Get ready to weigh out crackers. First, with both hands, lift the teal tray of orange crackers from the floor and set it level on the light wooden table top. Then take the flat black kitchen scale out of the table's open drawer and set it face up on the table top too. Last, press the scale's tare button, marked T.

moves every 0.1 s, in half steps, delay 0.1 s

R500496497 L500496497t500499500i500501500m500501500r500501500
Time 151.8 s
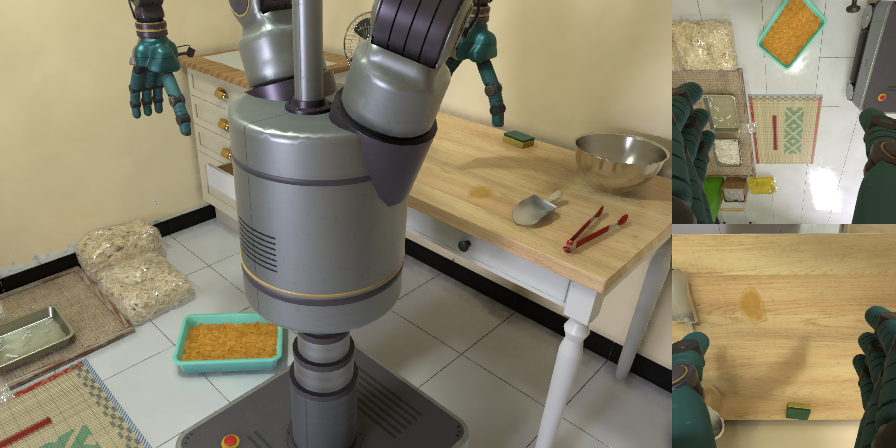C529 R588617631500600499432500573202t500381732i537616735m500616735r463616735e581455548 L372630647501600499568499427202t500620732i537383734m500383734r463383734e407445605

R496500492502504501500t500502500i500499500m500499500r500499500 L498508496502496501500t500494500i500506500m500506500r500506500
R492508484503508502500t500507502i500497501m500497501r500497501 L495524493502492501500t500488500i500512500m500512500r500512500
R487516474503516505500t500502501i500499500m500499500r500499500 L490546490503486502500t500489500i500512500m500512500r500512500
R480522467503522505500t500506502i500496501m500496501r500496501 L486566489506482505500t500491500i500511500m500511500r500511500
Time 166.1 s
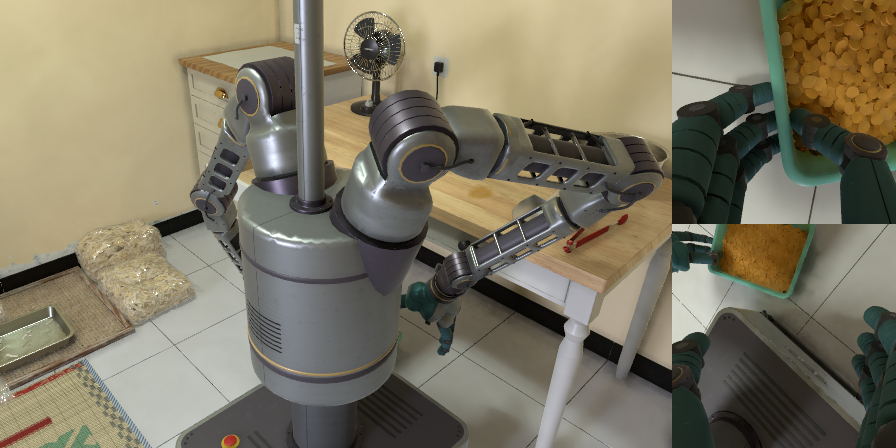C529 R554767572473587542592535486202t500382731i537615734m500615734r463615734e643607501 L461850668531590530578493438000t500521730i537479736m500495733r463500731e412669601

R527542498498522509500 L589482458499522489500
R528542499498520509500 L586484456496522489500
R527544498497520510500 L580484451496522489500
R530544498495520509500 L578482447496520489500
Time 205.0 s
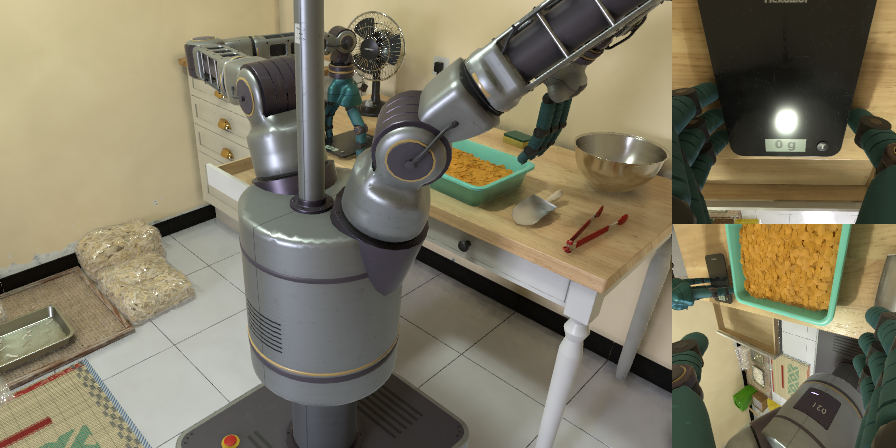C529 R607608588460578549552563442202t500380731i537617734m500617734r463617734e616498445 L503670703500600501568501427168t500602731i537405734m500405734r463406734e406586646

L500458497t500505500i500494500m500494500r500494500
L500448497t500509500i500489500m500489500r500489500e503482502
L500462500t500508502i500489501m500489501r500489501
Lt500513501i500487501m500487501r500487501
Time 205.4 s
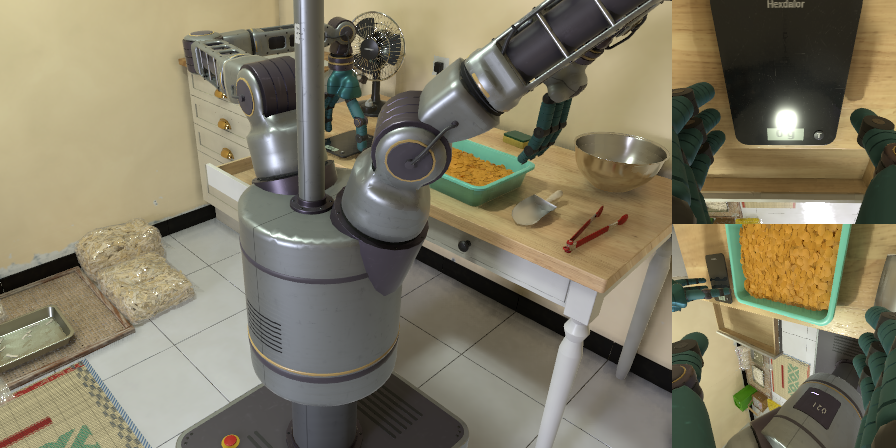C529 R607608588460578549552563442202t500380731i537617734m500617734r463617734e616498445 L503662703501600502568501427184t500609731i537396735m500396735r463396735e406582646

L500498497t500509500i500489500m500489500r500489500
Lt500506499
hold
L497494498t500501500
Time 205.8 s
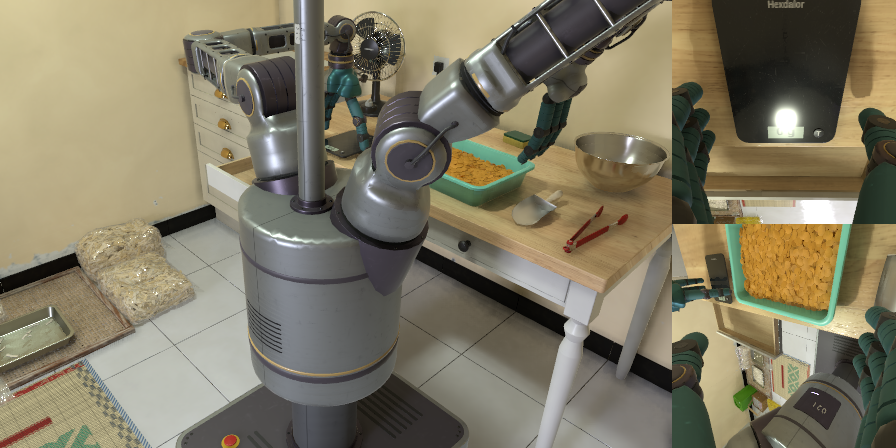C529 R607608588460578549552563442202t500380731i537617734m500617734r463617734e616498445 L503662703501600502568501427202t500619732i537383735m500383735r463383735e406581646

L479494501502498501500
L455492505502498504500
L435490508503500505500
L427488509505500507500e463492479
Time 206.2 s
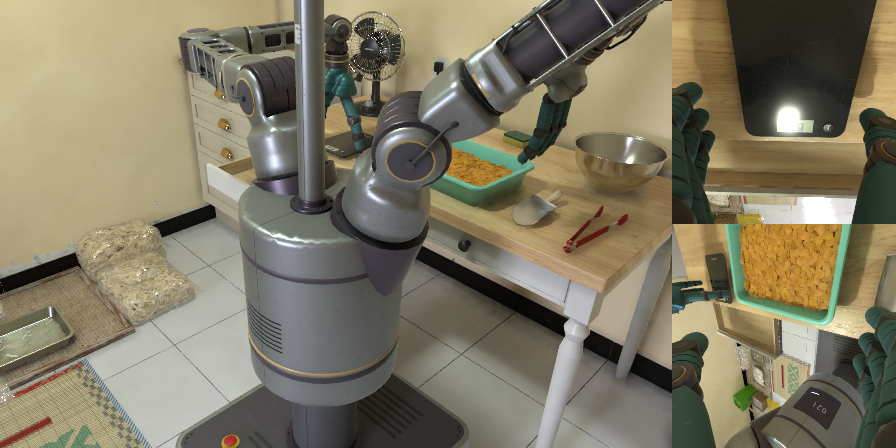C529 R607608588460578549552563442202t500380731i537617734m500617734r463617734e616498445 L497662704499600503568503427202t500620732i537383735m500383735r463383735e403580645

L437490506503500505500e471496482
L455494505502500504500
L478506503
L494516498
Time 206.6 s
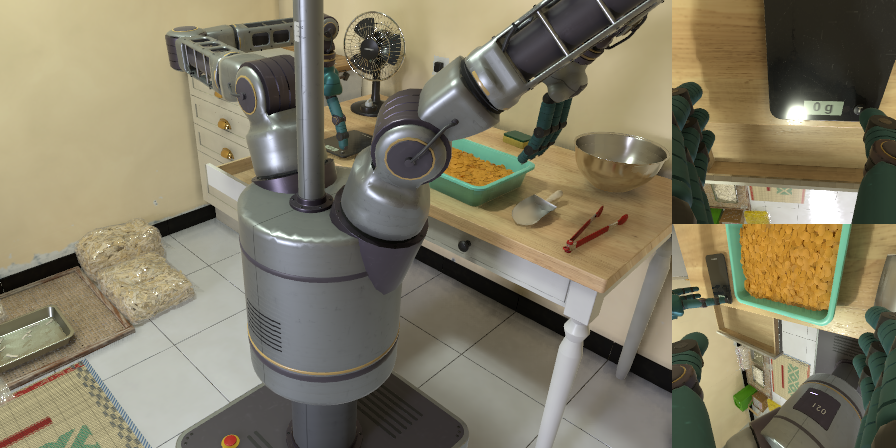C529 R607607588460578549552563442202t500380731i537617734m500617734r463617734e616497445 L485661706496600505568506427202t500620732i537383735m500383735r463383735e396578640

L500520497500500503500
L501516498
L500510497
hold
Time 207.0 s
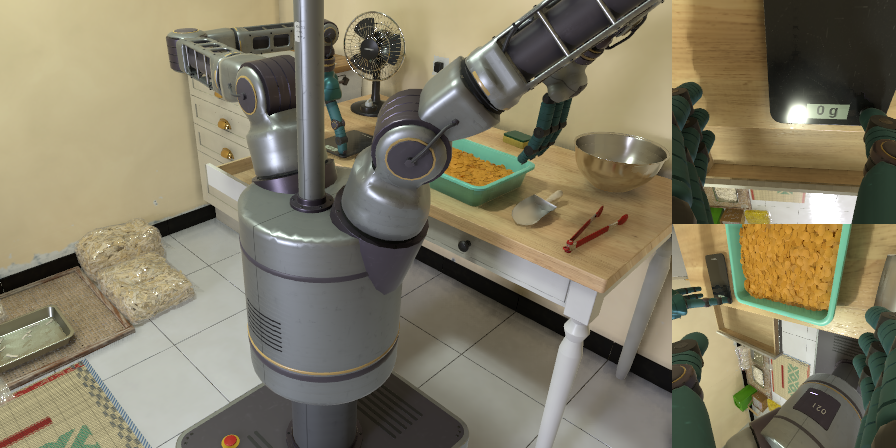C529 R607607588460578549552563442202t500380731i537617734m500617734r463617734e616497445 L485665706496600504568506427202t500620732i537383735m500383735r463383735e396579640

Lt500499500
hold
L500498497
L500474497e506490505
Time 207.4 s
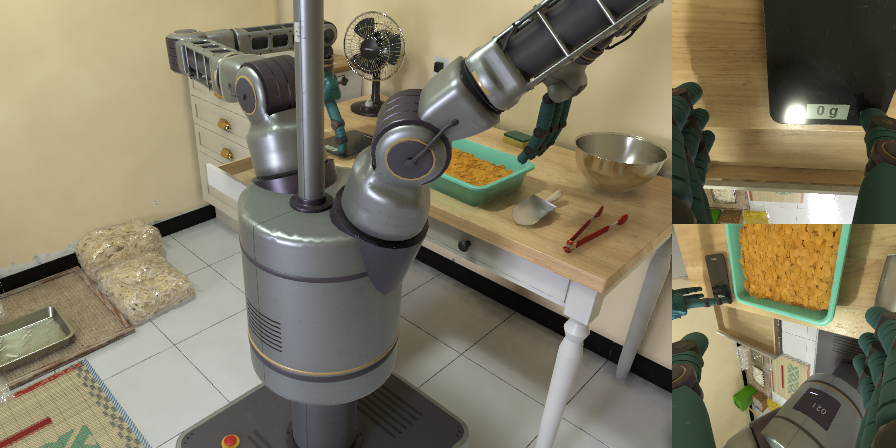C529 R607608588460578549552563442202t500380731i537617734m500617734r463617734e616497445 L485665706497600503568505427202t500620731i537383735m500383735r463383735e396580640

Re503506502 L499444494t500498501e505474504
L495418491e501458498
Re503506502 L487404484t500500501e495450493
L474406472e484450485
